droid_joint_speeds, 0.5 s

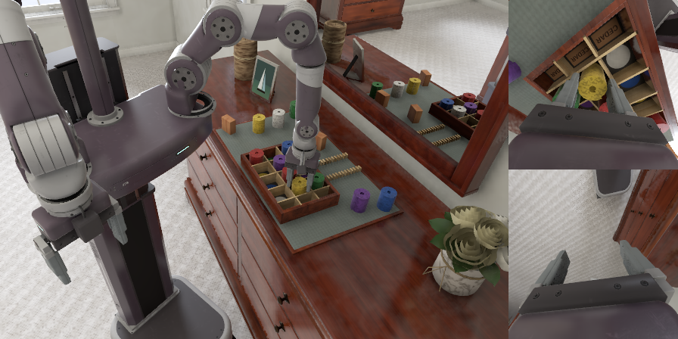R joints 16 -3 12 126 0 45 -16, 319 -262 361, 0 0 -100, 0 100 0, 94. L joints 36 38 39 98 -2 4 77, 316 373 73, 0 0 -100, -94 -35 0, 51. Torso joints 947. Base. Camera 761 -384 877, -48 58 -65, 76 65 2

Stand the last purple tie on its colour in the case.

[0.00, 0.00, 0.00, 0.00, 0.00, 0.00, 0.00, 0.00, 0.00, 0.01, -0.01, 0.00, 0.04, 0.00, -0.04, 0.30, 0.000, 0.000, 0.000, 0.000]
